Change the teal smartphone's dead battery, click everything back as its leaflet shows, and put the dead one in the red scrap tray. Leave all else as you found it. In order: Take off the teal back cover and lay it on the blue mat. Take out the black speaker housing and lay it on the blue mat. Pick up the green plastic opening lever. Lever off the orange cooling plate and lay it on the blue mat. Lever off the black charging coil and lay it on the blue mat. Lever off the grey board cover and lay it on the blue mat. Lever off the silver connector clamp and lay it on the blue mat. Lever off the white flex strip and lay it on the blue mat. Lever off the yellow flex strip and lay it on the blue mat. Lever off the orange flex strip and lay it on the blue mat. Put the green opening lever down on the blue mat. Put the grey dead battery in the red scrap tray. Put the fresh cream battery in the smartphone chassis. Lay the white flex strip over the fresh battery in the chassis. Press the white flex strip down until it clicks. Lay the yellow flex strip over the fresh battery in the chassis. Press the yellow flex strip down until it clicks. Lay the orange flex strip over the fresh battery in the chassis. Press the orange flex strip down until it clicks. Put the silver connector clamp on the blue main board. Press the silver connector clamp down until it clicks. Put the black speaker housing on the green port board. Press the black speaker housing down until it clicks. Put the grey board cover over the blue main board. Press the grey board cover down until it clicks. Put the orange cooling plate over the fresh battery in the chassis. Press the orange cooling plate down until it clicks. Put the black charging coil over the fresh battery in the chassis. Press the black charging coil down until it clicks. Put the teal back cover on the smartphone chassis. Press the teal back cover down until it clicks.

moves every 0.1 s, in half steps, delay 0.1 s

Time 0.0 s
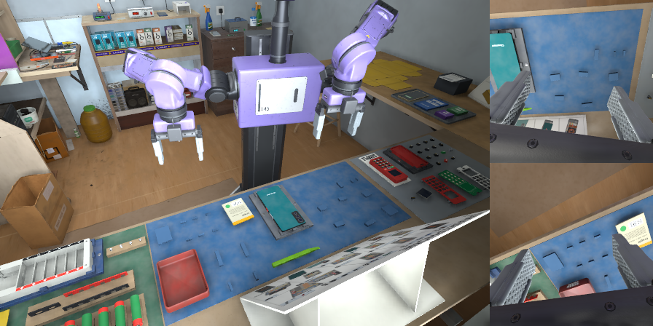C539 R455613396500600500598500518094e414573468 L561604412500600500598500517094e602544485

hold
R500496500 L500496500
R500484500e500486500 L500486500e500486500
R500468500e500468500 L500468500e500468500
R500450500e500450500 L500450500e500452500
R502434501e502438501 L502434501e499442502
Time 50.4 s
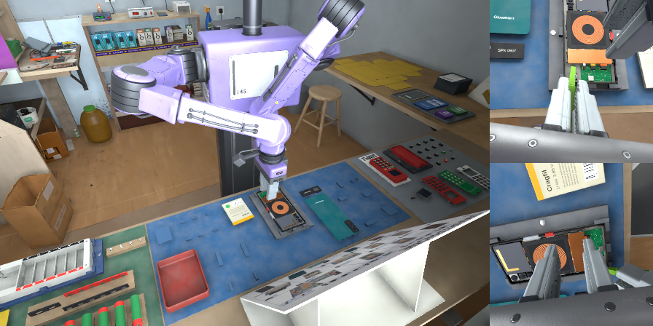C539 R516643393500600500459500591030e435563396 L522645412516576436403500476010e559533443

R529542526 L502510497500502500500e509516489
R518538517 L501508498e507512492
R508528510 L500506500
R504520505
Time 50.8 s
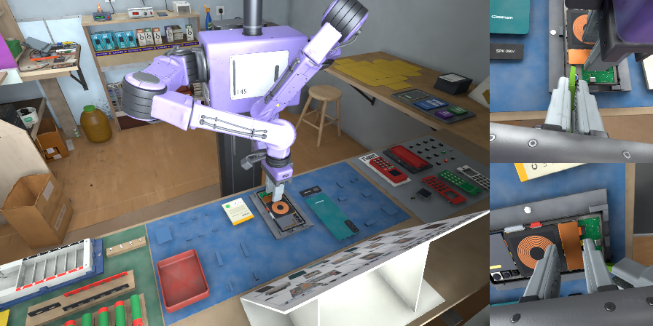C539 R521649396500600500459500591030e441567395 L523647411515576436403500476010e561535441

hold
L500502500
hold
hold
hold
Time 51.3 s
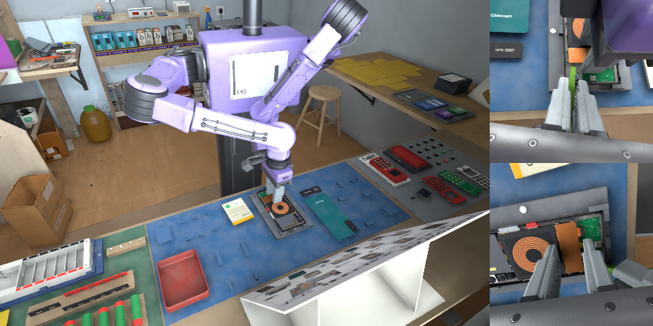C539 R521650397500600500459500591030e442568395 L523647411515575436403500476010e561536441

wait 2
L500500496
R500500500 L502502492
L503502490
L504502489
L503500490498500499500
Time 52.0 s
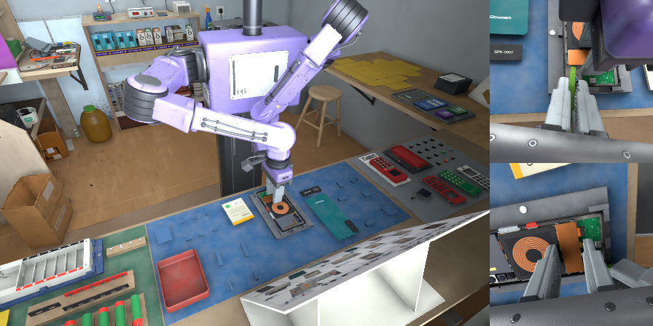C539 R521650397500600500459500591030e442568395 L523647410515576436403500476010e561536441

L502500492495500497500
L500500496492500498500e494510494
L502500497489498498500e493514491
L502500497489498498500e496516491
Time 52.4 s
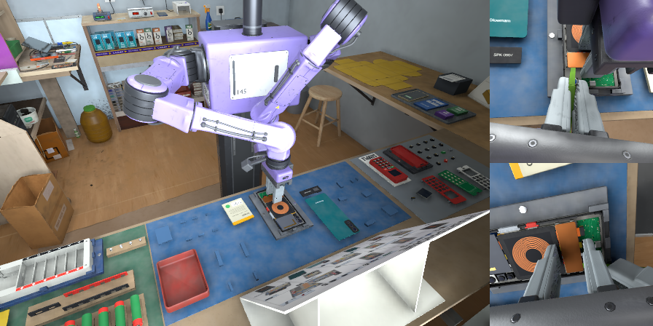C539 R521650397500600500459500591030e442568395 L523647409516574435403500477010e560536441

R501500498 L502498497489500498500e498516492
L502498497490500497500
L502496497e507514492
L501494498e511512493
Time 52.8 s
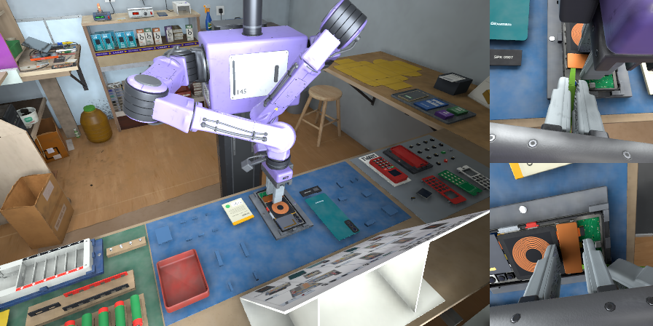C539 R521650397500600500459500591030e442568395 L523647409517570431403500476010e560538439

Le515508495
L502494501
hold
L499498502
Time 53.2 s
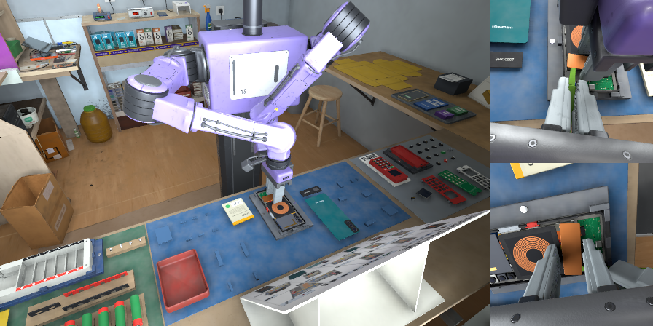C539 R521650397500600500459500591030e442568395 L523646409517570430403500476010e562540438

hold
R500500500500500500487
L500500500
hold
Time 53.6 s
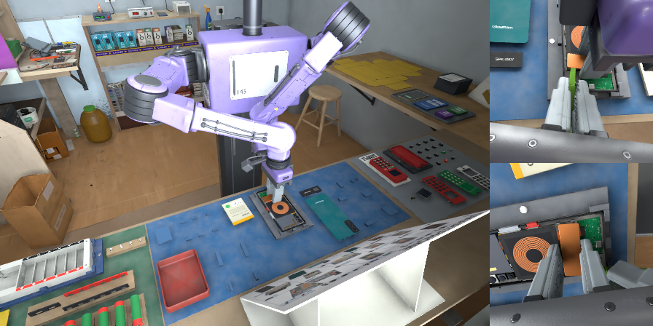C539 R521650397500600500459500591021e442568395 L523646409517570430403500476010e562540438

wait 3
R500496500
R500490500
R497480498500496500500
R493474491500492500500
R483472481498482499500
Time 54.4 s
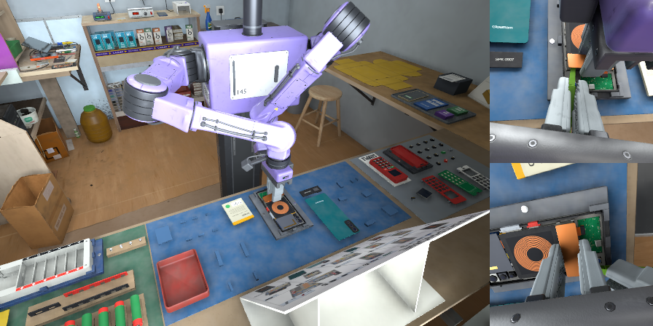C539 R521649396500600500458500591021e441567395 L523646409517570430403500476010e562540438

R475478469498470499500
R465486458497460498500 L499498502
R459494448497454498500
R457500444497452498500 L497496501502498501500
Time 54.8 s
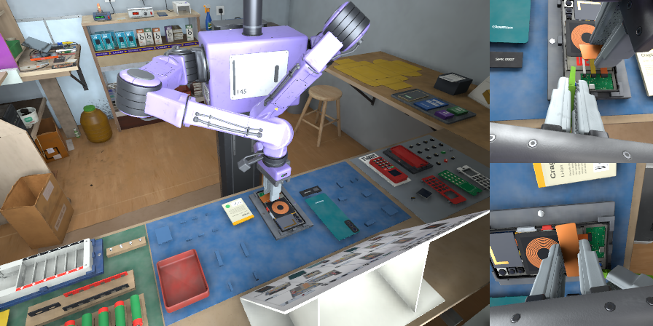C539 R518646393501600499447501585021e437565395 L523646409517570430403500476010e562540438

R455502443496450500500 L498496496503496502500
R455500443496450500500 L498494487508490502500
R455500443496448500500 L497494477512488503500
R455502443495448497500 L498496476512486503500
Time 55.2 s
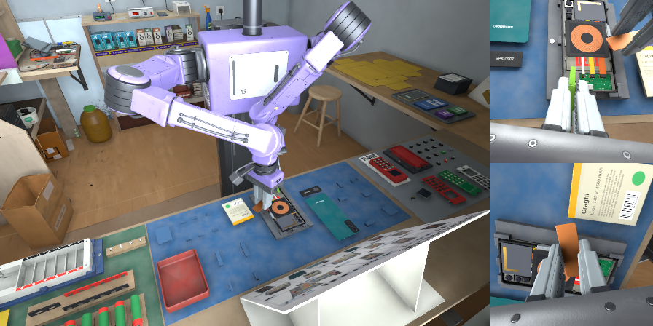C539 R510646383502600497424503565021e430563397 L523646408518571432404500474010e564540438

R455502443495448497500 L499498478511488504500
R455502443495450497500 L499498486
R457500444497450498500
R457500444496450500500
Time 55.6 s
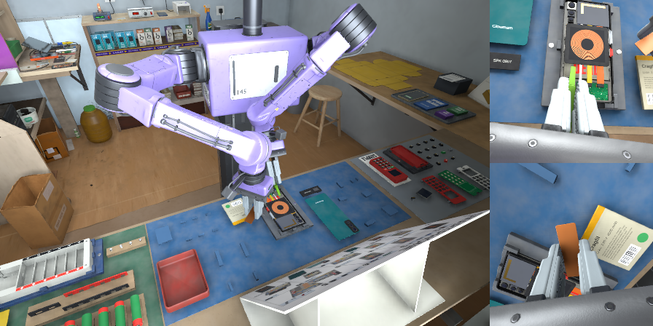C539 R503646374505600496409506542021e424563399 L523645405521575438405500468010e567541438

R456502446496448500500
R455502443494448499500
R455502443495448497500
R455502443497448498500
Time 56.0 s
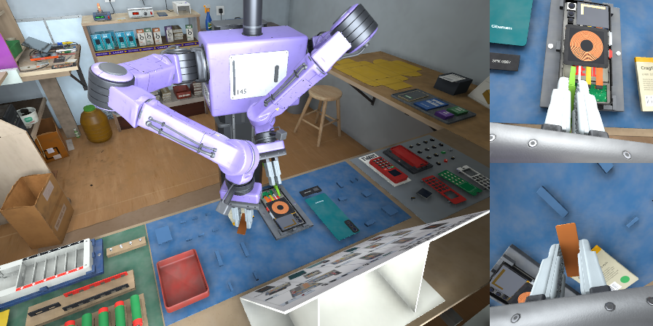C539 R496646365506600495401507516021e420563400 L523645405521576438405500468010e567541438

R457502444497448498500
R457500444497448498500
R457502444495450497500
R456502446495450497500
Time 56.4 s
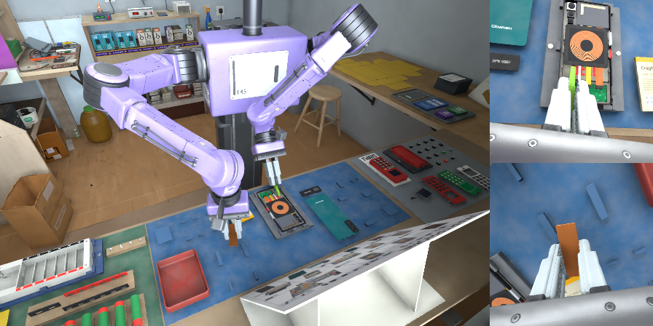C539 R490646356509600496401508488021e417564401 L523645405521576438405500468010e567541438

R458508449494454499500
R465518458496460500500
R475528469497470501500
R485536482
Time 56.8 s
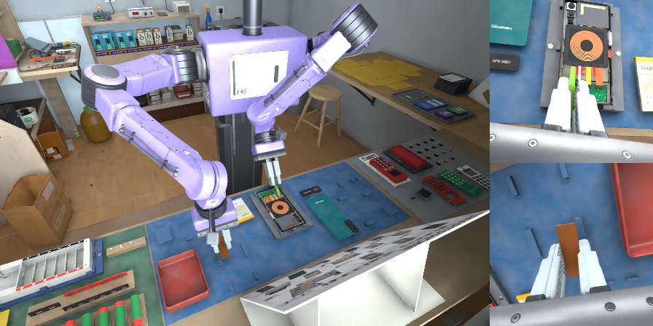C539 R483648349511599496407509464021e416566401 L523645405521576438405500468010e567541438

R493536491
R497530498
R498520499498498499510
R500510500500498500509
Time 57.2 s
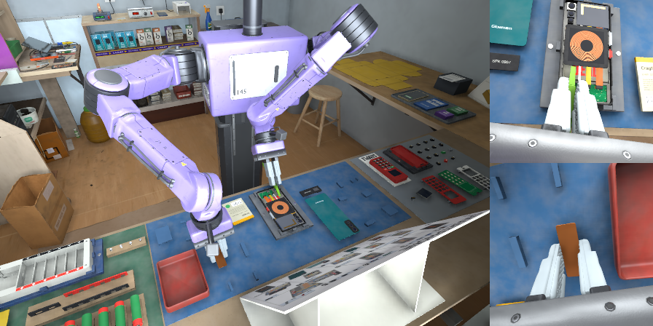C539 R482653347511599496409508459021e417568401 L523645405521576438405500468010e567541438

hold
R500500500500500500500
R500500500
hold
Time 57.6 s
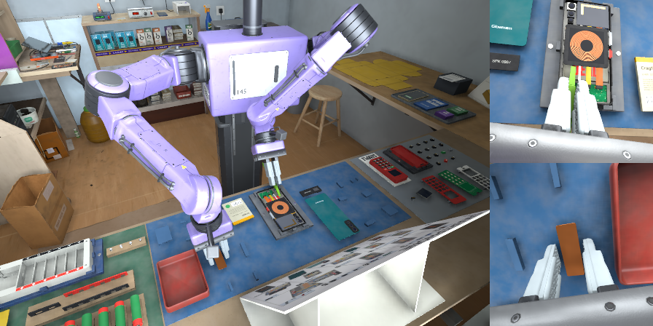C539 R482654347511599496409509459030e417568401 L523645405521576438405500468010e567541438

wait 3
R502496501
R502490501
R502476501
R506462506500500500505
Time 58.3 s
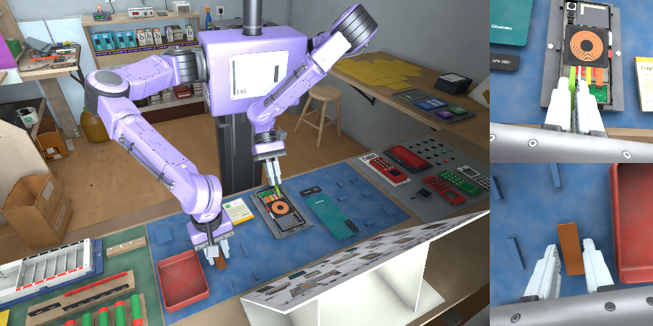C539 R482653347511599496409509459030e417568401 L523645405521576438405500468010e567541438

R518454520502500501500
R536454538501500503513
R560466564502500504500
R579480582503500507507
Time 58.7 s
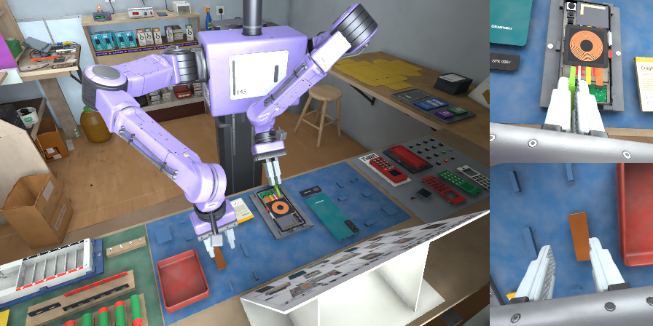C539 R486646352510599496409508459043e417564401 L522645405521576438405500468010e567541438

R593492597503500507500
R599496603504500509508
R602498607502500508500e562490481
R602498607504500509508e572494480
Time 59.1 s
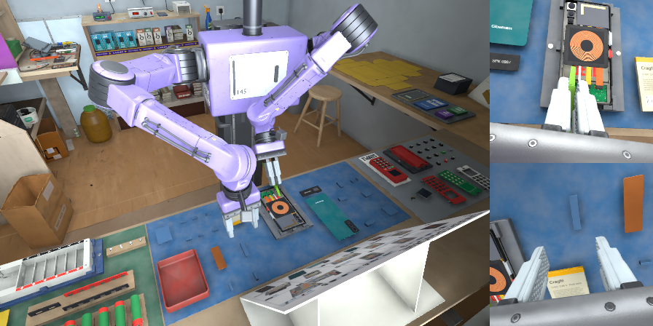C539 R501645367506600498409505459058e425561399 L523645405521576438405500468010e567541438

R601498609
R598500605503498507505 L500500500
R588506594503498507500 L500502500
R574514579503498507500 L501506498
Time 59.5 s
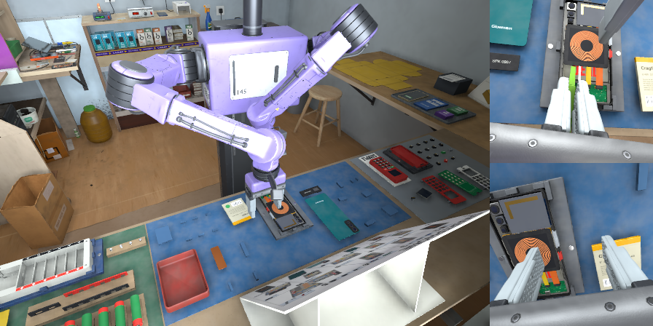C539 R514645381503600499409502459071e434561397 L523645405521576438405500468010e567541438

R553522555 L501510498
R532526533 L499512497
R514524515 L499512497
R506518506
